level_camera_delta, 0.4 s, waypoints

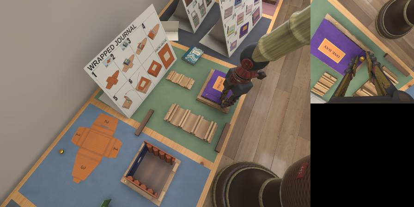R 287 688 359, 1 100 0, 23 0 -97, 26. Base. Camera 747, -2 89 45, 100 3 0

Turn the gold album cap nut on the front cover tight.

R500500500500456500482 B500500500
